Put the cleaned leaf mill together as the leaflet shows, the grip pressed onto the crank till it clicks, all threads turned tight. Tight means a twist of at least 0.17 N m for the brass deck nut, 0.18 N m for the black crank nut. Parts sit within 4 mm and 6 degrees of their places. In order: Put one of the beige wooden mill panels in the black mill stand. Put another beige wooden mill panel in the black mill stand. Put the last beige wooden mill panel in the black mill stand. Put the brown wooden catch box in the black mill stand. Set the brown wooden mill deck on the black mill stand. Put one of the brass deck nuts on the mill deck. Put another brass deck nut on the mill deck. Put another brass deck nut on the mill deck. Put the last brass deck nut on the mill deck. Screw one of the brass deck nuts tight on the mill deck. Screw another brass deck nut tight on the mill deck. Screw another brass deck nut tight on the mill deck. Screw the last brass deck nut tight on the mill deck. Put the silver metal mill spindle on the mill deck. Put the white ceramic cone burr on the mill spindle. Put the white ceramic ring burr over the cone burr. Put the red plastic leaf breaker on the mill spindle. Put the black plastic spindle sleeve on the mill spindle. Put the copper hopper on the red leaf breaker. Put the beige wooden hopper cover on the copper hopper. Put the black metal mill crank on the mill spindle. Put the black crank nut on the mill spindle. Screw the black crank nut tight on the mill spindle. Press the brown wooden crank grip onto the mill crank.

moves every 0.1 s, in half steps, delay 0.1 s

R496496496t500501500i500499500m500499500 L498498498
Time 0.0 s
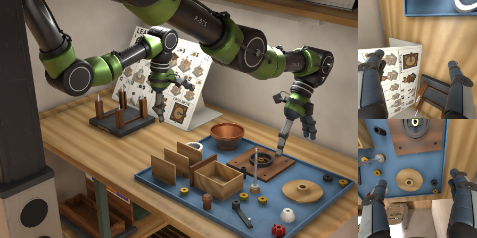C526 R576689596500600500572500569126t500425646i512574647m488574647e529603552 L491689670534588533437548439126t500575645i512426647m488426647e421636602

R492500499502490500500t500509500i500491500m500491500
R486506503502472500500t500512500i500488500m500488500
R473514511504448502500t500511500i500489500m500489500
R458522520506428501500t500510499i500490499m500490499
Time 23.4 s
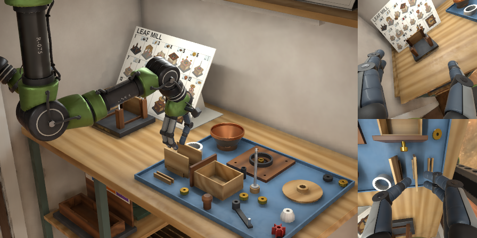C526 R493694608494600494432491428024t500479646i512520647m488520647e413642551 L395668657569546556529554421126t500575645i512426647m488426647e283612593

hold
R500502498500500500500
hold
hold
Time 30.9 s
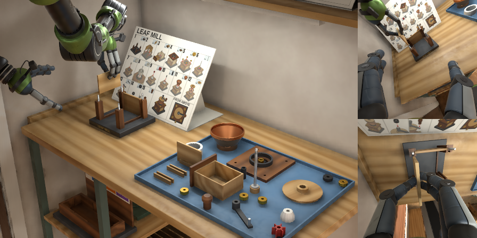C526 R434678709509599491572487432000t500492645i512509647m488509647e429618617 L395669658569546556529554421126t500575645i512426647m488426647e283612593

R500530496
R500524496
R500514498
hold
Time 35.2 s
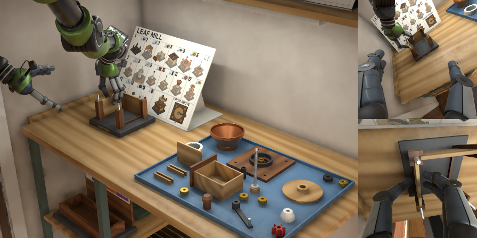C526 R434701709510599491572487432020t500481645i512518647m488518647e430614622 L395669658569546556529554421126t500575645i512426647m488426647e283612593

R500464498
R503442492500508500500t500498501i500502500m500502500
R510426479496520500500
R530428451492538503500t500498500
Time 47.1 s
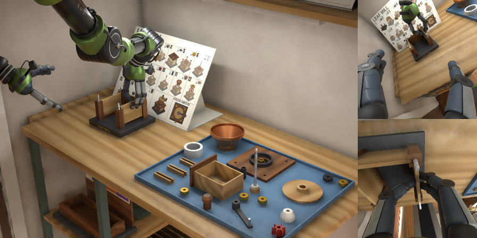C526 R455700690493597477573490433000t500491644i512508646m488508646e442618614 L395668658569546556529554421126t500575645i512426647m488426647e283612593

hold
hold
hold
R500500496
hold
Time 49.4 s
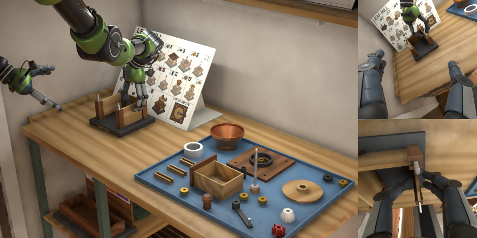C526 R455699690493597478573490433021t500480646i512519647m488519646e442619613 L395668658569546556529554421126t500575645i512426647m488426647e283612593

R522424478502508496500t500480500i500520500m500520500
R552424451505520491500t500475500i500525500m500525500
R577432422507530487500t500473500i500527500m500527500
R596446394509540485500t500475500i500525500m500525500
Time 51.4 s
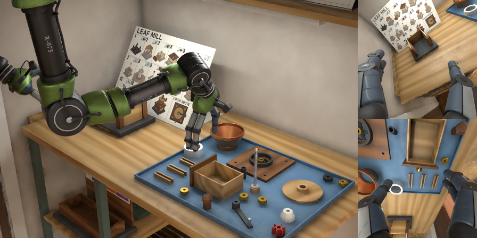C526 R514688598494600502438498422105t500438645i512560647m488560647e425642557 L395668657569546556529554421126t500575645i512426647m488426647e283612593

R518558458508528501500
R508544481
hold
hold
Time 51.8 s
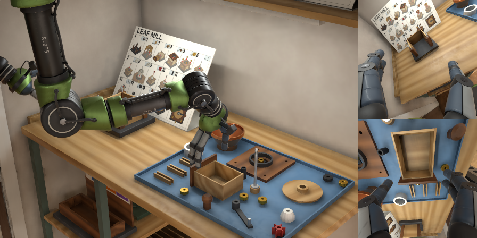C526 R517696593494600507429500430105t500438645i512560647m488560647e424642556 L395668657569546556529554421126t500575645i512426647m488426647e283612593

hold
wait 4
R498500502
hold
hold
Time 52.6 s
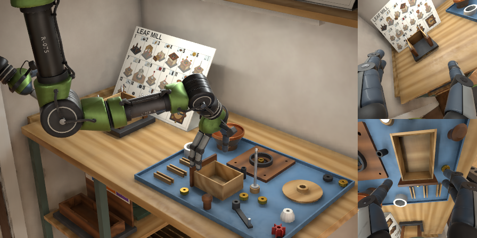C526 R517696593494600506429500430105t500438645i512560647m488560647e424642556 L395668657569546556529554421126t500575645i512426647m488426647e283612593

hold
R500504502500502500500
R500510504
R500514504
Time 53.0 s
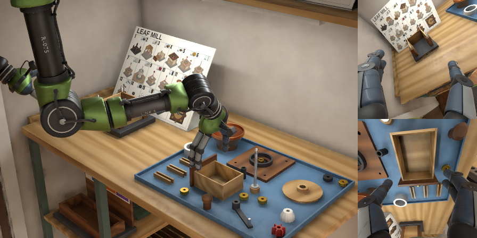C526 R517697593494600507428500430105t500438645i512560647m488560647e424642556 L395668657569546556529554421126t500575645i512426647m488426647e283612593

R500514502500502500500
R500520500
R500528500
R498536500
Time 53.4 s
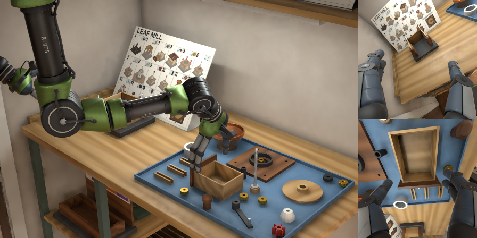C526 R517700594494600507428500431105t500438645i512560647m488560647e424642556 L395668657569546556529554421126t500575645i512426647m488426647e283612593

R498538500
R498534500
R498528500t500505500i500497500m500497500
R500518500i500496500m500496500
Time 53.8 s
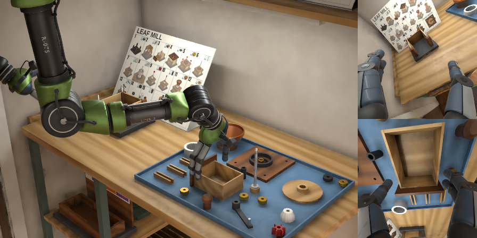C526 R517706594494600507428500431104t500439645i512560647m488560647e424642556 L395668657569546556529554421126t500575645i512426647m488426647e283612593

Rt500505500m500496500
Rt500505500i500496500m500496500
Rt500505500i500496500m500496500
Rt500505500i500496500m500496500
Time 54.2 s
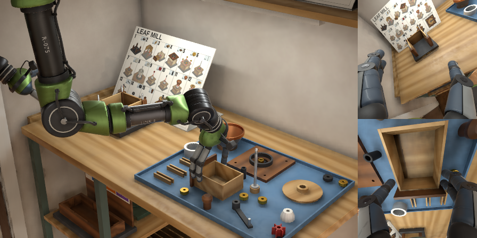C526 R517707594494600507428500431092t500446645i512555647m488555647e424642556 L395668657569546556529554421126t500575645i512426647m488426647e283612593

Rt500505500i500496500m500496500
Rt500505500i500496500m500496500
Rt500505500i500496500m500495500
Rt500506500m500496500
Rt500519499i500487500m500487500
Rt500531496i500477499m500477499
Rt500534494i500473498m500473498
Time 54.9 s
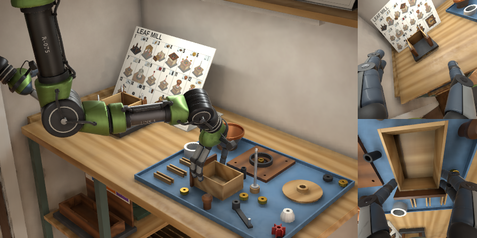C526 R517707594494600507428500431083t500452645i512552647m488552647e424642556 L395668657569546556529554421126t500575645i512426647m488426647e283612593

Rt500534493i500471497m500470497
Ri500470497
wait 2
R498478500
R495458507500498500500
R477446534500490500500
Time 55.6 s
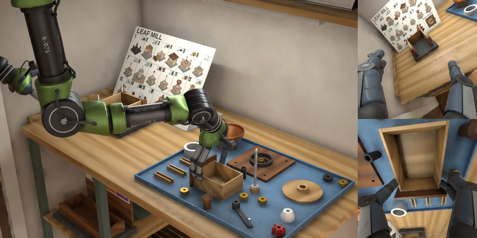C526 R517706594494600507427500431082t500453645i512552647m488552646e424642556 L395668657569546556529554421126t500575645i512426647m488426647e283612593

R456446564500480500500
R429450595500468500500
R408454611500458500500
R391456619500452500500
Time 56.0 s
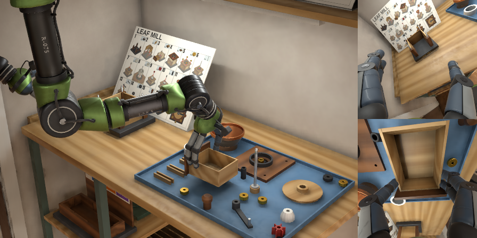C526 R510698604494600506436500423082t500453645i512552647m488552646e421642556 L395668657569546557529554421126t500575645i512426647m488426647e283612593

R381456618502446500500
R374456614502444500500
R370456609502442502500
R369454607502440502500
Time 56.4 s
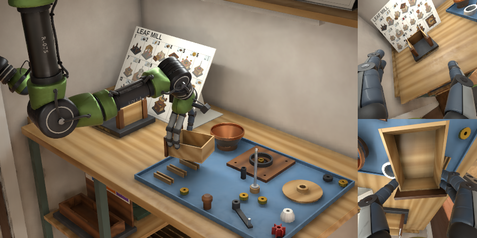C526 R492691622493600503459500409082t500453645i512552647m488552646e418642554 L395668657569546557529554421126t500575645i512426647m488426647e283612593

R367454605500438502500
R365454605500436502500
R365454605500436502500
R365454607502436502500
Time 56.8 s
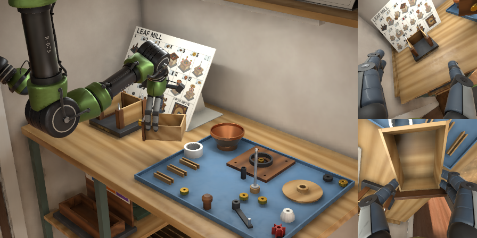C526 R472684638492600500491500400082t500453645i512552647m488552646e420642556 L395668657569546557529554421126t500575645i512426647m488426647e283612593

R368456609502434502500
R370456613500432502500
R372460617500432504500
R379462622500430502500
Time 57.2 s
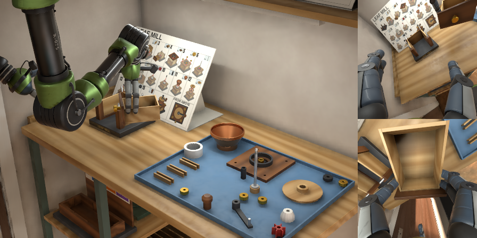C526 R451678655492600497526500404082t500453645i512552647m488552646e424641566 L395668657569546557529554421126t500575645i512426647m488426647e283612593

R385468627500432502500
R399476624500434502500
R414488615500442502500
R442510586500456502500
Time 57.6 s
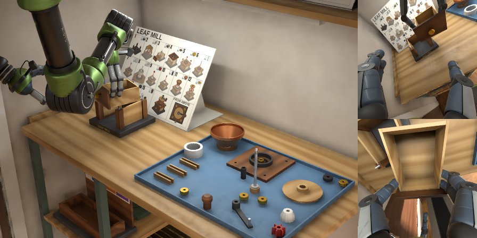C526 R434673674494600494559499419082t500453645i512552647m488552646e427637584 L395668658569546557529554421126t500575645i512426647m488426647e283612593

R465526556502470502500
R484526526
R493516509
hold
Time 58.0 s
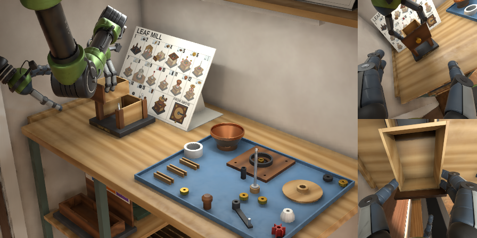C526 R428677684494600493571499430082t500453645i512552647m488552646e427635591 L395669658569546556529554421126t500575645i512426647m488426647e283612593

hold
R500500498
hold
hold
hold
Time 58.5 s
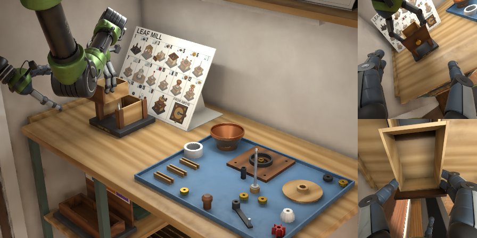C526 R428677684494600494572500430082t500453645i512552647m488552646e427635591 L395668658569546556529554421126t500575645i512426647m488426647e283612593

hold
R502498496
hold
hold
R500498496
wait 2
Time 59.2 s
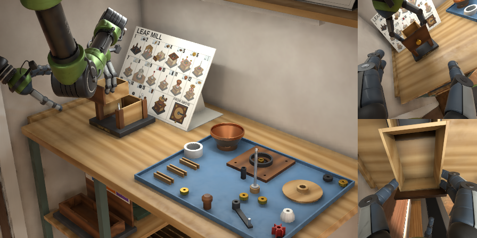C526 R428677683494600494572500430082t500453645i512552647m488552646e427635591 L395668658569546556529554421126t500575645i512426647m488426647e283612593

hold
R498500496
R495504494502500498500
R495508494
R498510496
R500516496
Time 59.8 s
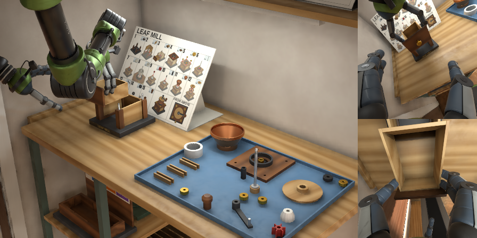C526 R428678683495600494572500430082t500453645i512552647m488552646e427635590 L395668658569546556529554421126t500575645i512426647m488426647e283612593

R500524496
R500528496
R500526498
R500516498
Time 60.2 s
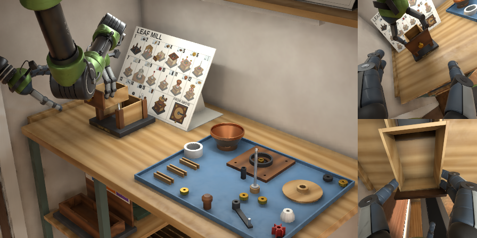C526 R428682683495600494571500430082t500453645i512552647m488552646e426635590 L395668658569546556529554421126t500575645i512426647m488426647e283612593

hold
hold
R500500498
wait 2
R502500498
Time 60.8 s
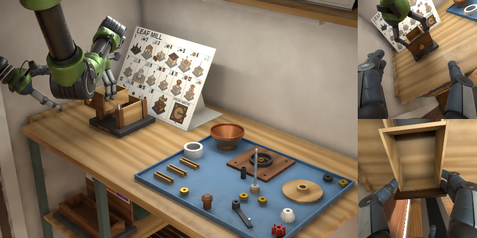C526 R428684683495600494572500430082t500453645i512552647m488552646e426635589 L395668658569546556529554421126t500575645i512426647m488426647e283612593

R502502498
R502506498
R500506498
R500506498
R500506498
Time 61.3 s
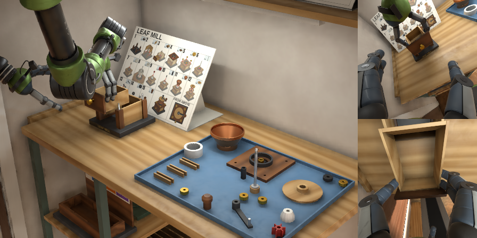C526 R428685683495600494572500430082t500453645i512552647m488552646e427635589 L395668658569546556529554421126t500575645i512426647m488426647e283612593

R500508498
R500508498
R500506498
hold
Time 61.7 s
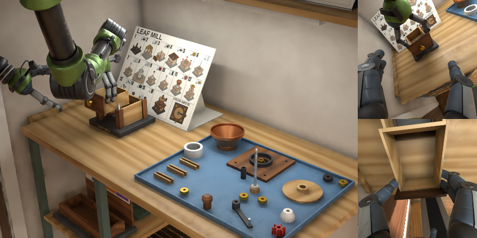C526 R428686683495600494571500430082t500453645i512552647m488552646e427635589 L395668658569546556529554421126t500575645i512426647m488426647e283612593

hold
hold
R500518498
R500536498
